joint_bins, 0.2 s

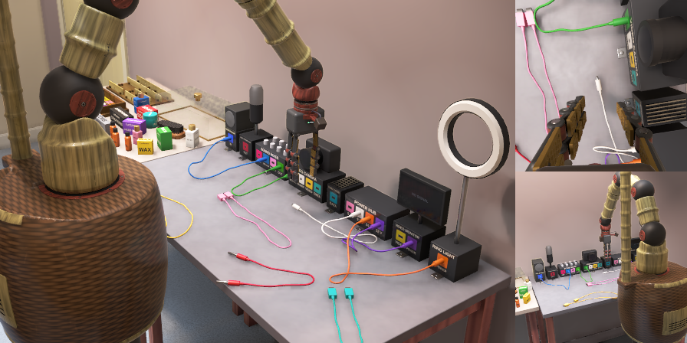R joints 4 27 39 75 0 38 -82, 644 -42 927, -1 -1 -100, 98 -19 0, 50. Torso joints 328. Base. Camera -467 -1245 1697, 56 71 -43, 78 -62 0

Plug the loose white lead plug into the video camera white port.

125 134 130 126 131 123 108 97 128 128 128 128
